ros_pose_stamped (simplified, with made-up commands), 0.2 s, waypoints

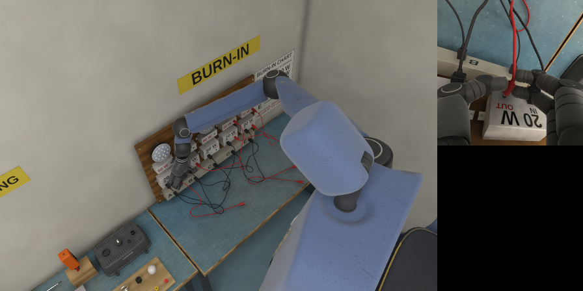R 820 -160 159, 16 15 -98, -13 98 13, 5, tips 0 -14 158, 15 14 160, -15 13 161. Base. Camera 8 395 1424, 47 -50 -73, -78 -61 -8
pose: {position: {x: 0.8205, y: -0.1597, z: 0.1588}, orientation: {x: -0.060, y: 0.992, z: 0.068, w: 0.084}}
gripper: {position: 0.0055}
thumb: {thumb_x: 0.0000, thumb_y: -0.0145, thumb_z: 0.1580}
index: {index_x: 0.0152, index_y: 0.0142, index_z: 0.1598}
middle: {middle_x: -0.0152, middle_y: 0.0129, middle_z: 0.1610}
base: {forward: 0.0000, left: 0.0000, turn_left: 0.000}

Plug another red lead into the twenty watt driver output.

pose: {position: {x: 0.8236, y: -0.1600, z: 0.1583}, orientation: {x: -0.060, y: 0.992, z: 0.069, w: 0.084}}
gripper: {position: 0.0000}
thumb: {thumb_x: 0.0000, thumb_y: -0.0061, thumb_z: 0.1535}
index: {index_x: 0.0152, index_y: 0.0092, index_z: 0.1568}
middle: {middle_x: -0.0152, middle_y: 0.0031, middle_z: 0.1558}
base: {forward: 0.0000, left: 0.0001, turn_left: 0.001}
